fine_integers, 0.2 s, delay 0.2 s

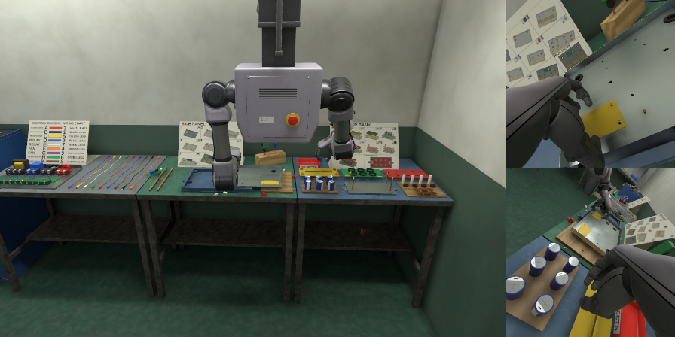R 525 -275 921, 0 -4 -100, 0 100 -4, 18, tips 15 30 124, 22 63 125, 5 63 125, -12 64 121, -32 64 109. L 446 260 821, 2 -3 -100, -99 -12 -1, 34, tips 14 -14 109, 24 -81 114, 5 -45 63, -12 -43 56, -28 -39 51. Base. Camera -1154 15 1599, 91 6 -40, 6 -100 -1
52493,-27485,92099,-40,31399,-559,1822,1513,3013,12416,2194,6350,12485,500,6320,12502,-1230,6410,12148,-3171,6446,10945,44564,26018,82090,23363,-20787,564,3399,1425,-1420,10921,2394,-8136,11428,500,-4503,6262,-1181,-4317,5553,-2756,-3927,5086,0,0,0

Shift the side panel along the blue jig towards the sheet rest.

52517,-27469,92131,-41,31397,-560,1829,1524,3021,12416,2228,6352,12484,500,6394,12508,-1257,6402,12151,-3127,6459,10942,44537,26033,83833,23354,-20782,537,3308,1525,-1323,11021,2394,-7936,11128,500,-4297,7282,-1168,-4123,6271,-2750,-3801,5725,0,13,0
